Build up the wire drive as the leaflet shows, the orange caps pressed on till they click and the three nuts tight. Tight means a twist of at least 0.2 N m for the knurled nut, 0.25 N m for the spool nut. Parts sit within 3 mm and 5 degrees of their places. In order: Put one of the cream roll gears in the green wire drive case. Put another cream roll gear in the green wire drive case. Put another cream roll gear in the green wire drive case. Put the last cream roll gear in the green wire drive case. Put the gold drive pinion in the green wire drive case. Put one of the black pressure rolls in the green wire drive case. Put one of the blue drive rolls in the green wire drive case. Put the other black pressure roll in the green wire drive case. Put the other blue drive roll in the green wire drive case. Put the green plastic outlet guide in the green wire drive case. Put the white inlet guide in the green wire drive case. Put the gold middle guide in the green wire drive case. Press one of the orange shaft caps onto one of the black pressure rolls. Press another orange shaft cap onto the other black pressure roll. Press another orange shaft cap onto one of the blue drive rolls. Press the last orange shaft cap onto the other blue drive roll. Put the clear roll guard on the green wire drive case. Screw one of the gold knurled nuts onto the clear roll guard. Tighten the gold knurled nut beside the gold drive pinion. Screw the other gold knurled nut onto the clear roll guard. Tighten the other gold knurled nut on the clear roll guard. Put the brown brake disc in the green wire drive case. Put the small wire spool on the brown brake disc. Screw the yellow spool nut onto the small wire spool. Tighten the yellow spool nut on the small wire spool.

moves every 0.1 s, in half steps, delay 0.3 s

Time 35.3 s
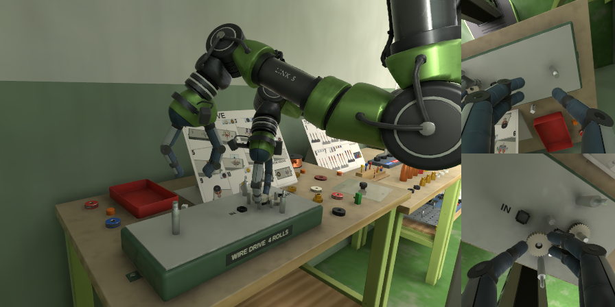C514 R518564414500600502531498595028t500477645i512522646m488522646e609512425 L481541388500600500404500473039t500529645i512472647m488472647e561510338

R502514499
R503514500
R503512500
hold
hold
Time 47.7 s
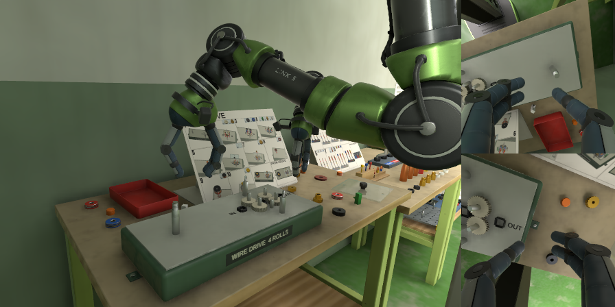C514 R551558449499600500546501589038t500472646i512527647m488527647e632513421 L481541388500600500404500473039t500529645i512472647m488472647e561510338

R563560540
R545552529
R525534516
hold
R504506502
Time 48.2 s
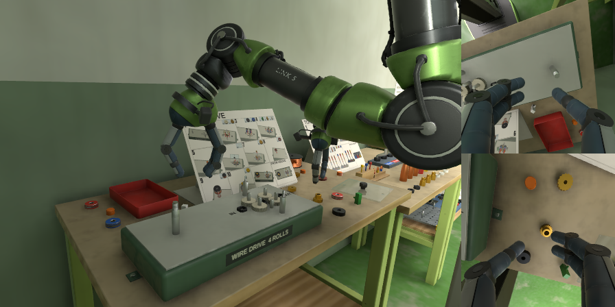C514 R569568460499600500546501589038t500472646i512527647m488527647e637513414 L481541388500600500404500473039t500529645i512472647m488472647e561510338

hold
hold
hold
R503520500t500506500i500495500m500495500
R501542502
R501552502t500506500i500495500m500495500
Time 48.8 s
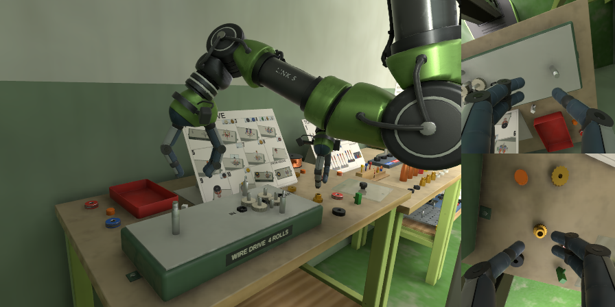C514 R571571462500600500546500589038t500472646i512527647m488527647e637512414 L481541388500600500404500473039t500529645i512472647m488472647e561510338

R501550502t500502500i500499500m500499500
R503540500500500500500t500505498i500496499m500496499
R502528499t500502500i500497500m500497500
R502516499t500505498i500497499m500497499
Rt500507498i500495499m500495499
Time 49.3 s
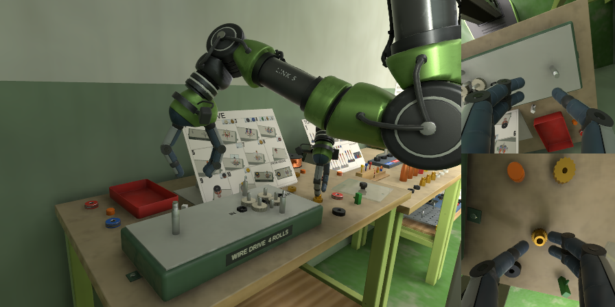C514 R571579462500600500546500589028t500478646i512522647m488522647e636513414 L481541388500600500404500473039t500529645i512472647m488472647e561510338

Rt500499500i500499500m500499500
hold
Ri500502501m500502501
Rt500498501
Rt500504500i500496500m500496500
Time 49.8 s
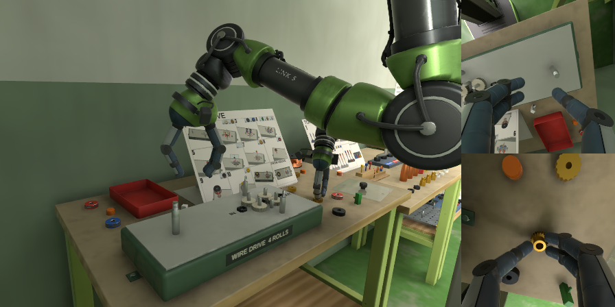C514 R571582462500600500546500589018t500483644i512518646m488518646e636513415 L481541388500600500404500473039t500529645i512472647m488472647e561510338

Rt500504500i500495500
Rt500505500i500495500m500495500
Rt500504500i500495500m500495500
Rt500504500i500495500m500495500
Rt500499500i500495500m500495500
Rt500502499i500498499m500498499
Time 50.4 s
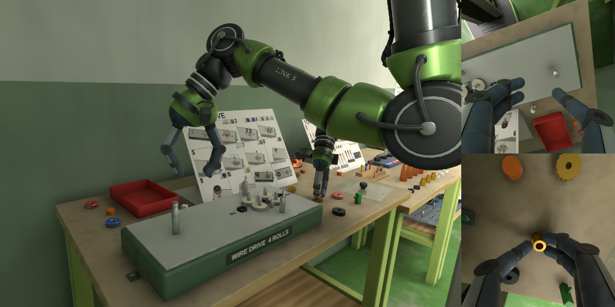C514 R571582463500600500546500589013t500484645i512515647m488515646e636513415 L481541388500600500404500473039t500529645i512472647m488472647e561510338

Rt500507497i500496498m500496498
Rt500512495i500494497m500494497
Ri500493497
R499488498i500492497m500493497
R496468495500502500500t500509497
R492442489m500492497
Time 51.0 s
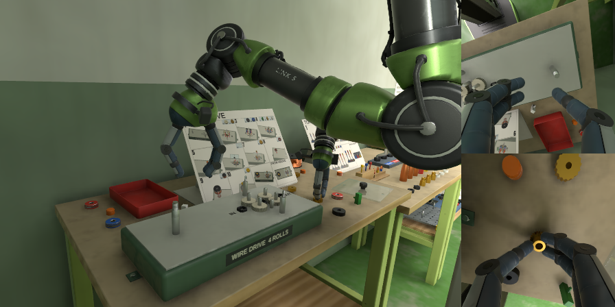C514 R571582462500600500546500589009t500486645i512512647m488512646e636513415 L481541388500600500404500473039t500529645i512472647m488472647e561510338

R487418483500504500500
R478402474
R467396463500504500500
R452404446
R437422430
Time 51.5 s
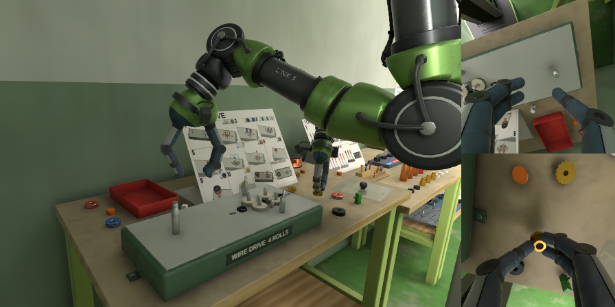C514 R570574461500600500547500588009t500487645i512512647m488512646e637513414 L481541388500600500404500473039t500529645i512472647m488472647e561510338

R425444419
R418464412
R412478408498498501500
R410490405
R410498405498496501500
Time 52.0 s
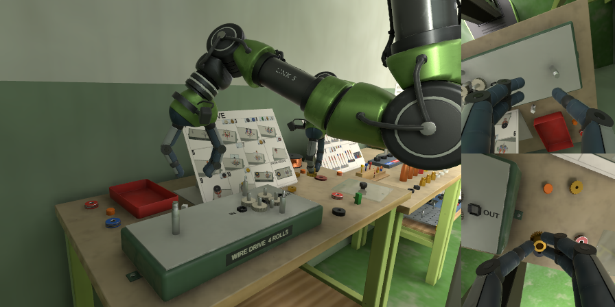C514 R559557450501600501548499588009t500487645i512512647m488512646e638513417 L481541388500600500404500473039t500529645i512472647m488472647e561510338

R410502402
R413506405500496500500
R416510410502498499500
R429518423503500500500
R445526441504500499500
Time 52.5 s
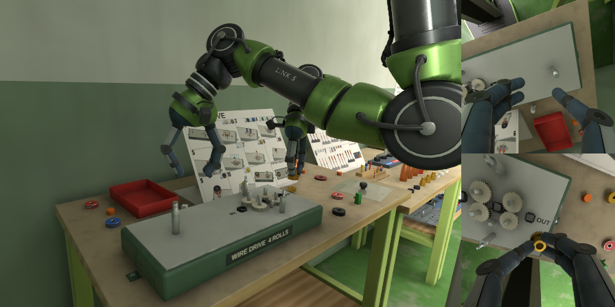C514 R540554431501600501547499588009t500487645i512512647m488512646e630513423 L481541388500600500404500473039t500529645i512472647m488472647e561510338

R465524461
R484516479
hold
hold
hold
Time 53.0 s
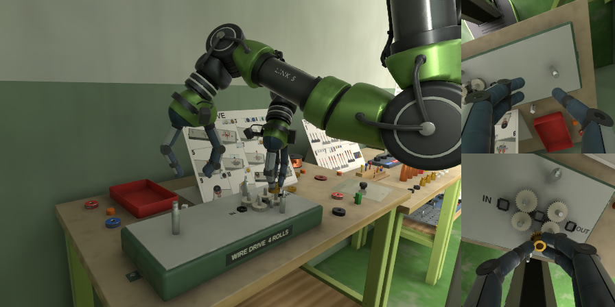C514 R526558417503600503546496589009t500487645i512512647m488512646e618513425 L481541388500600500404500473039t500529645i512472647m488472647e561510338

hold
R503502500500500503500
R503506500
R504510499500500503500
R503512498
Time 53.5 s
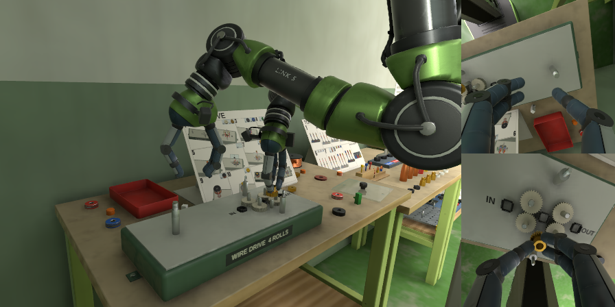C514 R525559416502600503546496589009t500487645i512512647m488512646e618513425 L481541388500600500404500473039t500529645i512472647m488472647e561510338

R503512498
R502512499
R502512499
R500514500
R503514500
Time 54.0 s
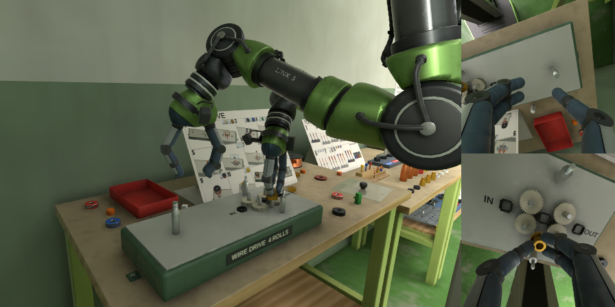C514 R526561416501600503546497589009t500487645i512512647m488512646e619513424 L481541388500600500404500473039t500529645i512472647m488472647e561510338

R503514500
R502514499
R502514499
R502512499
hold
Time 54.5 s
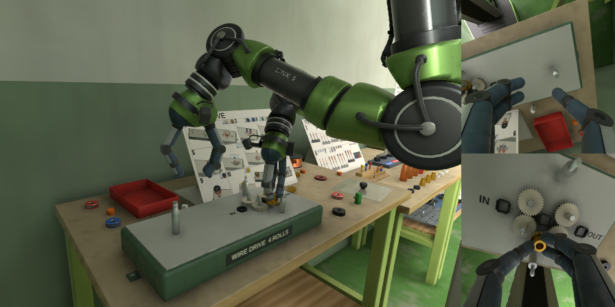C514 R526564416501600503546497589009t500487645i512512647m488512646e619513424 L481541388500600500404500473039t500529645i512472647m488472647e561510338

hold
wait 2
Rt500504498i500495498m500496498
R500496500t500501500i500499500m500499500
Rt500498500i500502500m500502500
R500490500t500497500i500503500m500503500
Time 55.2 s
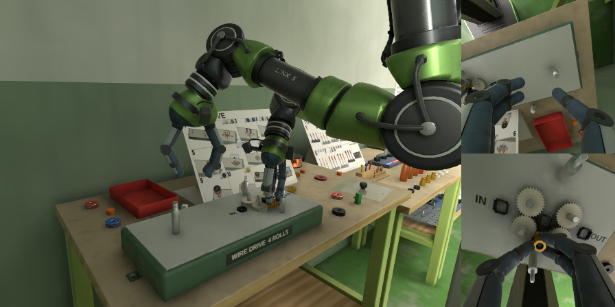C514 R526566416501600503546497589009t500487645i512512647m488512646e620513424 L481541388500600500404500473039t500529645i512472647m488472647e561510338

R502468499497498502500i500503500m500503500
R508444501494498502500i500502500
R534432509494494502500i500502500m500502500
R567436519497492500500
R600458529500490500500t500499501
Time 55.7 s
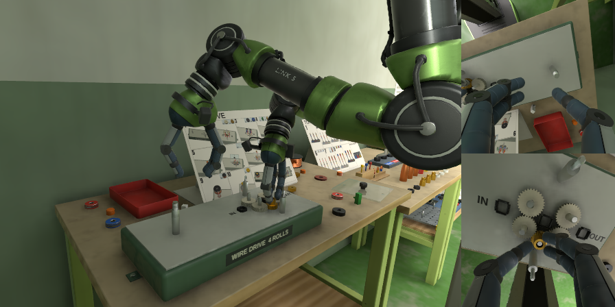C514 R525564416500600503546497589014t500484645i512515647m488515647e619513424 L481541388500600500404500473039t500529645i512472647m488472647e561510338

R622478535500492500500
R635492538500492500500
R638498539500492500500
R637500541502490499500
R636500540500490497500
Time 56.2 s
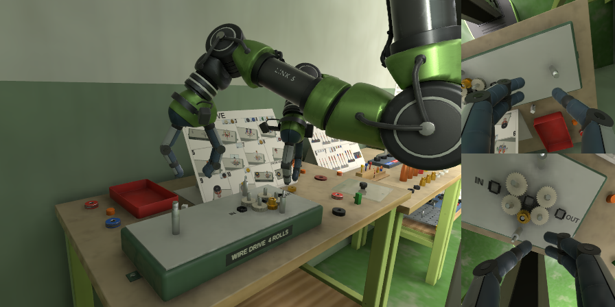C514 R539554420499600500541500591018t500482645i512517647m488517647e631513423 L481541388500600500404500473039t500529645i512472647m488472647e561510338

R636500540500490497500
R636502540500492497500
R636502540502492499500
R635504538502492499500
R625520535502502499500
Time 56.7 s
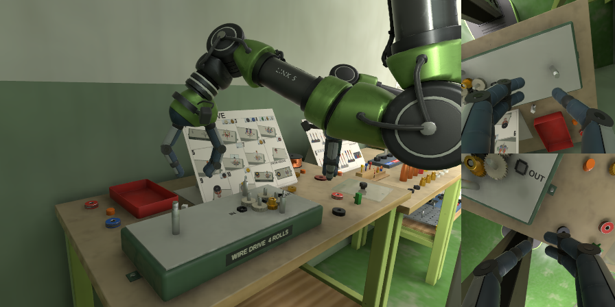C514 R567553428499600500535501594018t500482646i512517647m488517647e654509414 L481541388500600500404500473039t500529645i512472647m488472647e561510338

R611542531500510497500
R576574520500500497500
R541596511500486497500
R516598505502480499500
R505580504
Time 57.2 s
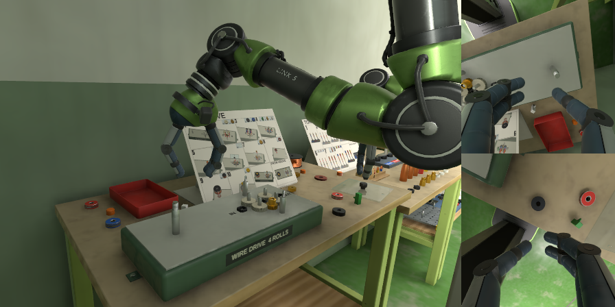C514 R594556436498600500534501594018t500482646i512517647m488517647e659501390 L481541388500600500404500473039t500529645i512472647m488472647e561510338

R503550500502494499500
hold
R502508499
hold
hold
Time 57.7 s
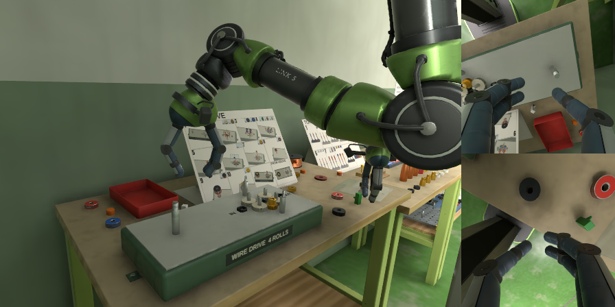C514 R599573437499600500526500596018t500482646i512517647m488517647e656501387 L481541388500600500404500473039t500529645i512472647m488472647e561510338

hold
hold
hold
R498500501
hold
hold
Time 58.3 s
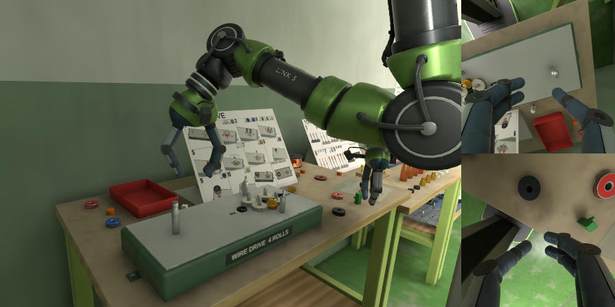C514 R599574437500600500526500596018t500482646i512517647m488517647e656501387 L481541388500600500404500473039t500529645i512472647m488472647e561510338

hold
B500500501
B502500510
B504499527
B507499545
B508499556
B509499560
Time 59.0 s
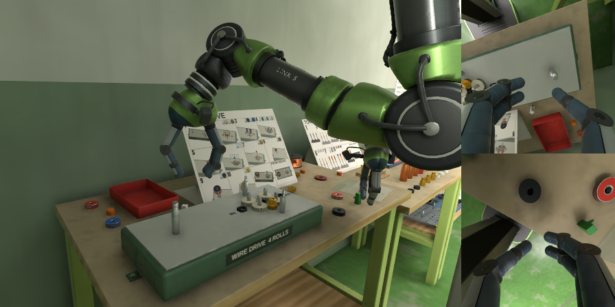C514 R598574438500600500524500597018t500482646i512517647m488517647e655502388 L481541386500600500404500471039t500529645i512472647m488472647e561510338

B509499556
B507499545
B504499528
hold
hold
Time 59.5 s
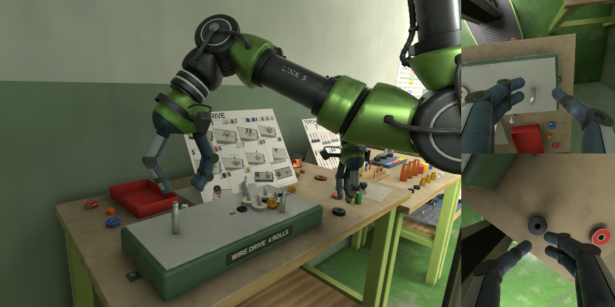C514 R582574441500600500504500600018t500482646i512517647m488517647e649502403 L478541366500600500412500452039t500529645i512472647m488472647e566510335

hold
hold
hold
hold
R500506500t500494500i500506500m500506500
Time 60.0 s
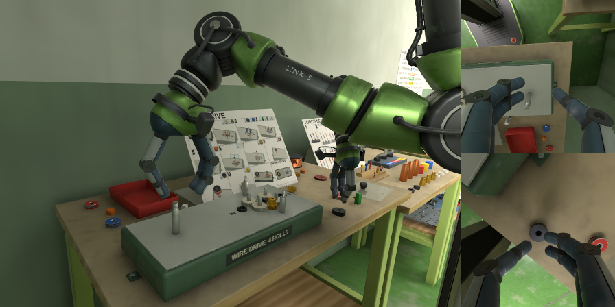C514 R580574440500600500501500600018t500482646i512517647m488517647e647502407 L479541363500600500414500450039t500529645i512472647m488472647e568510335

R500514500t500489500i500511500m500511500
R499520498
R499522498m500507500
R499522498
R499522498
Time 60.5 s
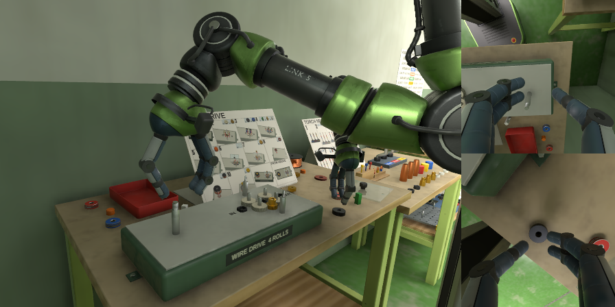C514 R580576441500600500501500600031t500475646i512523647m488523647e647502407 L478541363500600500414500450039t500529645i512472647m488472647e568510335

R497520500
R499520498500498500500
R500520500
R500522500
R500522500
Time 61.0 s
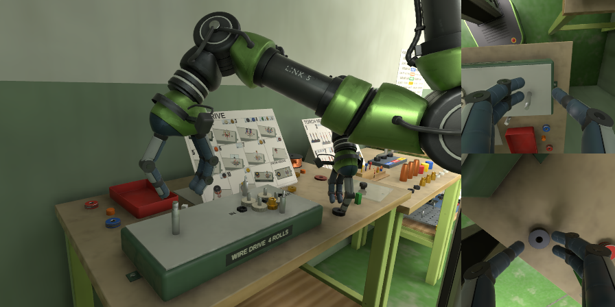C514 R579580440500600500501500600040t500471646i512528647m488528647e646502408 L478541363500600500414500450039t500529645i512472647m488472647e568510335

R500520500
R500514500
hold
hold
Ri500501500
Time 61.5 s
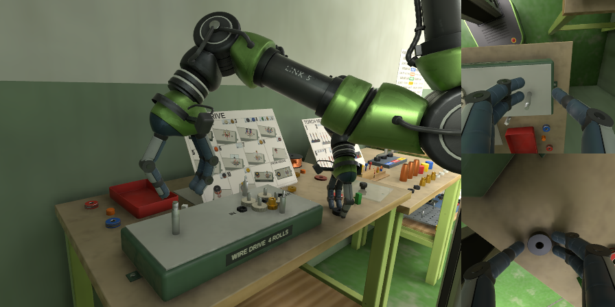C514 R579585440500600500500500600040t500471646i512528647m488528647e646503409 L478541363500600500414500450039t500529645i512472647m488472647e568510335

Rt500499500
hold
Rt500505500i500495500m500495500
hold
Ri500495500m500495500
Rt500505500i500495500m500495500
Rt500505500i500495500m500495500
Rt500503500i500495500m500499500
Rt500503499i500498499m500498499
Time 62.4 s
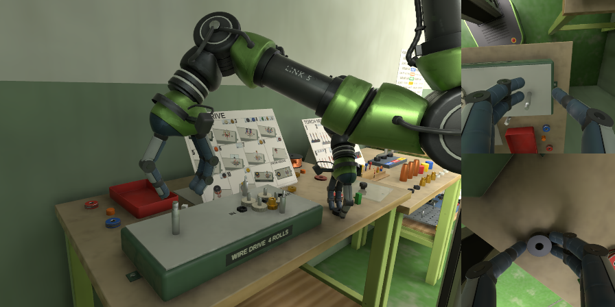C514 R579585440500600500500500600033t500474646i512524647m488524647e645503409 L478541363500600500414500450039t500529645i512472647m488472647e568510335

Rt500507497i500496498m500495498
Rt500512496i500493497m500492497
Ri500492497m500491497
R497492500i500492498 L492504509500502500500
R490474497499502498500m500492498 L478512524500506500500
R476448495499504498500 L460524543500510500500
R460428493499506498500 L442534562500516500500
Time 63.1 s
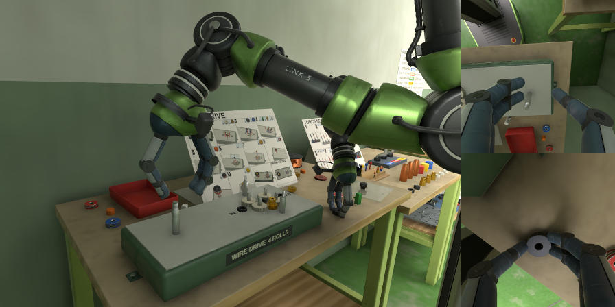C514 R579585440500600500500500600028t500477645i512521646m488522646e645503409 L478541363500600500414500450039t500529645i512472647m488472647e568510335

R447412490500506500500 L427540576500518500500
R436404489500508500500 L420544583500520500500
R426404486 L417546586500522500500
R414412483 L418548587501522502500
R401432480 L417546589501522502500
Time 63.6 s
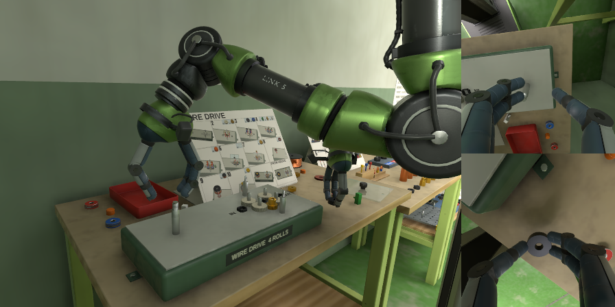C514 R574575439500600500503500600028t500477645i512521646m488522646e646504413 L470546372500600500410500456039t500529645i512472647m488472647e558512339

R390454478500496500500 L417546589501522502500
R381476475500492500500 L415546587501522502500
R378492475500492500500 L415548587501522502500
R379502474501494502500 L417548586501522502500
R386508476501496502500 L417546586501522502500
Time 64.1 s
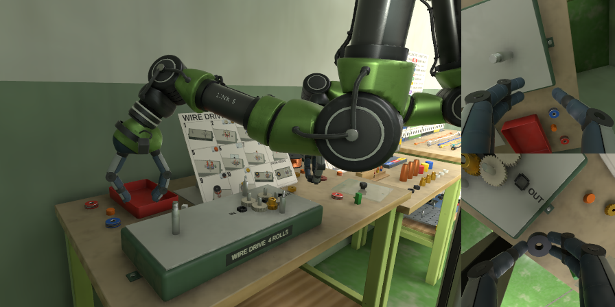C514 R555558436501600500505500600028t500477645i512521646m488522646e637509426 L453556390500600499404500471039t500529645i512472647m488472647e540513349

R403512478 L421544585501522502500
R424514483 L425544580503522500500
R450512488501500502500 L438542567503522500500
R474508492 L455538547501522502500
R490502497 L475528527501518502500
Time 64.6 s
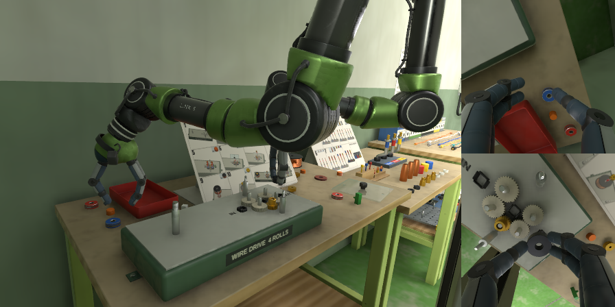C514 R531559432501600501501499600028t500477645i512521646m488522646e615513434 L435566409501600499401500486039t500529645i512472647m488472647e523510362

L491516512
hold
hold
hold
hold
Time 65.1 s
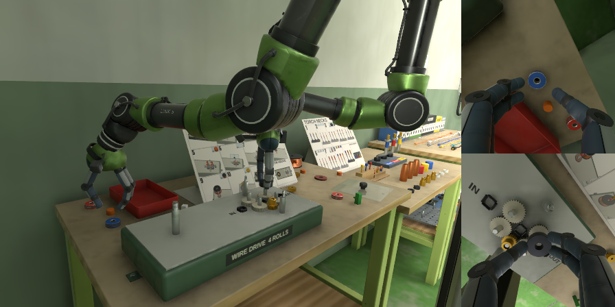C514 R524561430501600502501498600028t500477645i512521646m488522646e609513435 L426574419501600500400501500039t500529645i512472647m488472647e513505369

hold
L503498498
hold
L503498498
hold
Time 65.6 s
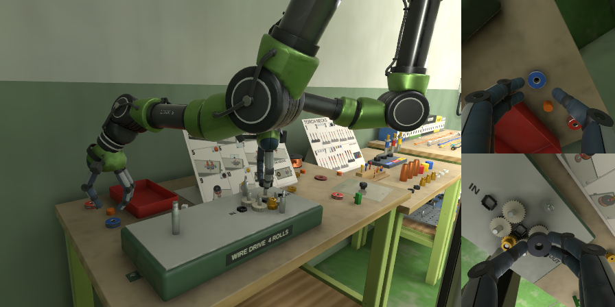C514 R524561430501600502501498600028t500477645i512521646m488522646e609513435 L426574419500600500400500501039t500529645i512472647m488472647e513505369

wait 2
R502502499500500503500 L502498499
R503504500499500506500
R504508499
R504510499
R503512498
R502514499
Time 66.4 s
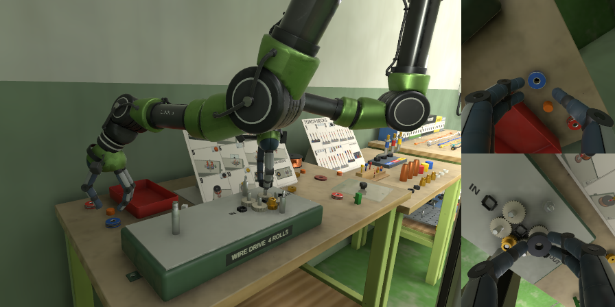C514 R524561430499600502501498600028t500477645i512521646m488522646e609514435 L426574419500600500400500501039t500529645i512472647m488472647e513505369

R502514499
R503514500
R502514499
R502514499
R502514499
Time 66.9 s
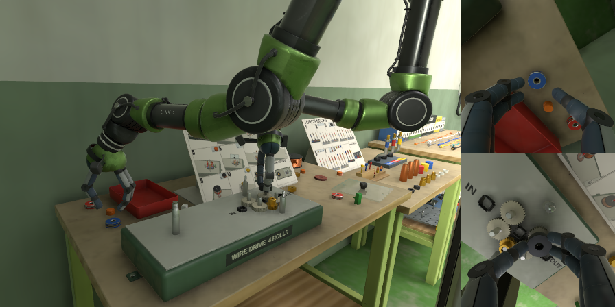C514 R524564430498600502501498600028t500477645i512522647m488523646e610514435 L426574419500600500400500501039t500529645i512472647m488472647e513505369

R502512499
hold
hold
hold
hold
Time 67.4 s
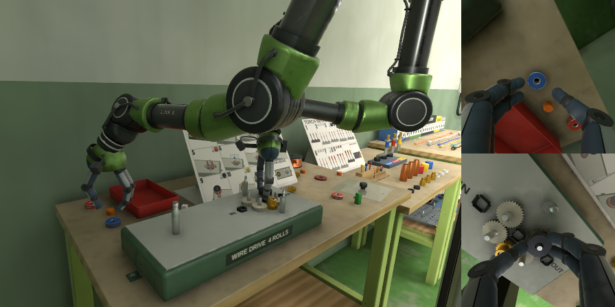C514 R524567430498600502501498600028t500477645i512522647m488523646e611514435 L426574419500600500400500501039t500529645i512472647m488472647e513505369

hold
hold
R503498498
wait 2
R503498498t500506498i500494498m500494498 L502514499
Rt500501500i500498500m500498500 L502532499
R503496498t500499500i500501500m500501500 L503542500
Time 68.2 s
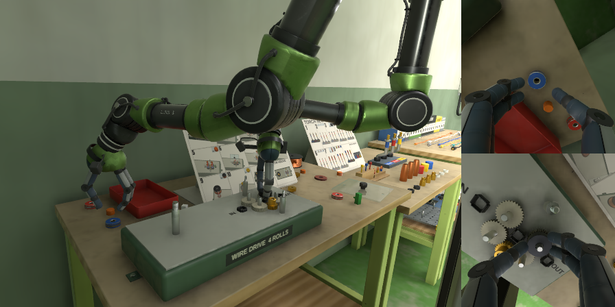C514 R524567430498600502501498600028t500478645i512522647m488523647e611514435 L426574419500600500400500501039t500529645i512472647m488472647e513505369

R503494498t500497500i500502500m500502500 L503542500501500502500
R503480498t500497500i500503500m500503500 L503536500
R502466499497498500500 L503530500
R502456499 L501522502
R500456500496500498500t500499500 L500516500
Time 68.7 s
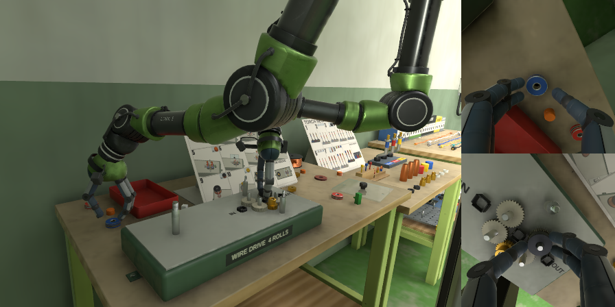C514 R524567430498600502501498600032t500476645i512524647m488525647e611514435 L426581419500600500400500501039t500529645i512472647m488472647e512505370

R501468502t500499500
L502504499
Rt500499500
hold
R502498499
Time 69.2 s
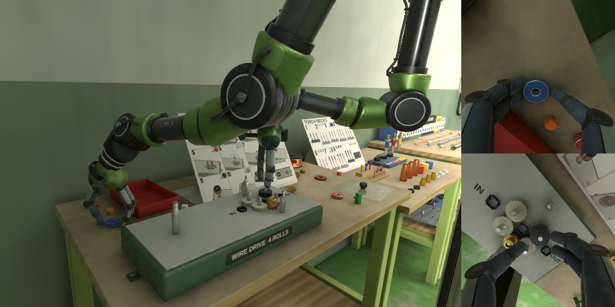C514 R524559430499600500500500600036t500473645i512526647m488527647e610513435 L426585419500600500400500501040t500529645i512472647m488472647e511504371

hold
Lt500496500i500505500m500505500
hold
Lt500496500i500505500m500505500
Lt500496500i500505500m500505500
Lt500496500i500505500m500505500
Lt500501500i500501500m500502500
Lt500497499i500503499m500503499
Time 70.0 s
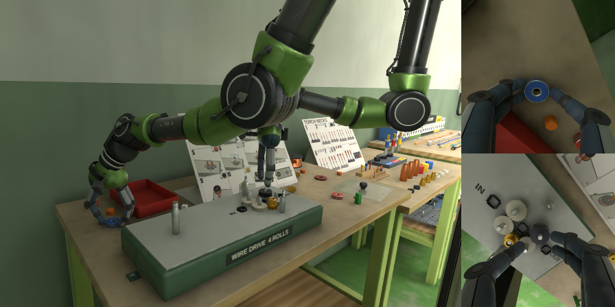C514 R524559430499600499501501600037t500473645i512526647m488527647e609514435 L426585419500600500400500501032t500525645i512476647m488476647e511504371

Lt500492498i500506498m500506498
Lt500488496i500508497m500508497
Li500508498
R507498512502504499500 L506488498t500490497i500509498m500508498
R521496537502514499500 L514466499
R534494567502526499500 L527434499m500509498
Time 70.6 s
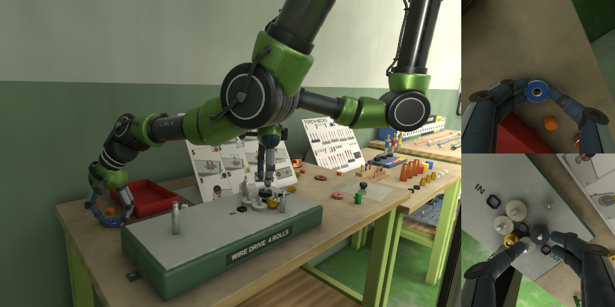C514 R524559430499600499501501600037t500473645i512526647m488527647e609514435 L426585419500600500400500501028t500523645i512477646m488478646e511504371

R549492594500536500500 L541406501
R555490609500542500500 L562394503
R560490615502544499500 L584394504
R561490620502546499500 L608412506
R562490624502546499500 L625432505
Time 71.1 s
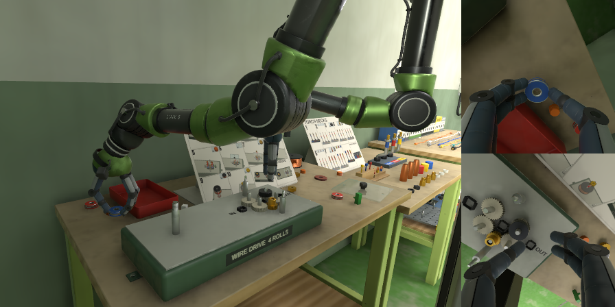C514 R529558442500600500515500599037t500473645i512526647m488527647e613513434 L430575419500600500400500500028t500523645i512478647m488478646e516507368

R564490627502546499500 L635452505
R565490629503546500500 L640468506
R565490629504548499500 L645478505
R565488629503548498500 L648488506
R565488629503548498500 L648494506
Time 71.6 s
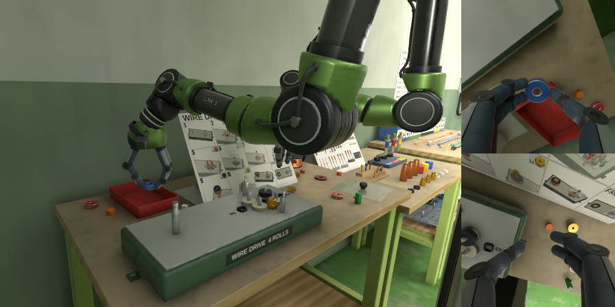C514 R542556467500600499546501589037t500473645i512526647m488527647e617513430 L453559420499600501400499501028t500523645i512478647m488478646e530512360

R565488629502546499500 L646498507
R565490629502546499500 L646500507
R564492630502544499500 L646500507
R562498631502542499500 L648502506
R561504632502538499500 L648502506
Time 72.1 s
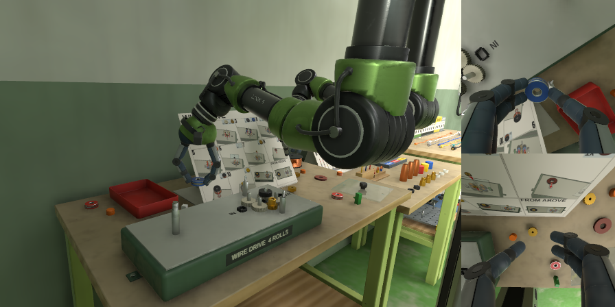C514 R555554493499600499573501568037t500473645i512526647m488527647e613513432 L483557421499600500400499501028t500523645i512478647m488478646e543513348

R552512634502538499500 L645504505
R537518635503538498500 L640506506499500496500
R507526628503542498500 L624512504
R466534614502546499500 L598518503
R427540596503548500500 L567518502499500496500
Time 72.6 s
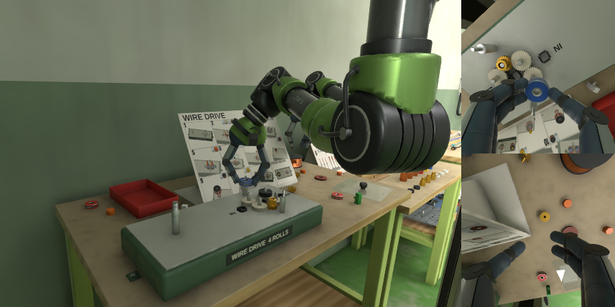C514 R567555520499600499590501545037t500473645i512526647m488527647e608513445 L513557423499600500400499501028t500523645i512478647m488478646e546513338

R402544582503548500500 L537512499
R389544575503544500500 L516504498500500497500
R383544571503540500500
R385542570503538500500
R390540566503540500500
